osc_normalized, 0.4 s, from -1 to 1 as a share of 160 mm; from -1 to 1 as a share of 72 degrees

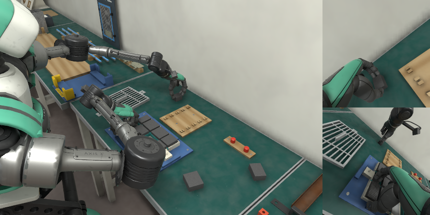R 377 100 39, 1 0 -100, 97 25 1, 63, tips 15 8 124, 24 85 125, 6 86 125, -10 41 63, -22 40 56. L 679 238 28, 2 0 -100, -98 -22 -2, 34, tips 15 -22 124, 23 -71 125, 6 -71 125, -10 -40 63, -21 -39 57. Base. Camera 215 -658 670, 32 75 -58, 92 -40 -2

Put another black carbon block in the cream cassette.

[0.049, -0.114, 0.140, 0.000, 0.000, -0.010, -0.31, 0.000, 0.000, 0.000, 0.000, 0.000, 0.000, 0.000, 0.000, 0.000, 0.001, 0.000, 0.016, -0.003, -0.002, 0.017, -0.032, -0.017, 0.183, 0.000, 0.000, 0.000, 0.61, 0.000, 0.000, 0.000, 0.004, 0.017, -0.002, 0.000, 0.008, -0.004, 0.001, 0.001, -0.026, 0.002, -0.004, -0.016, 0.000, 0.000, 0.000]
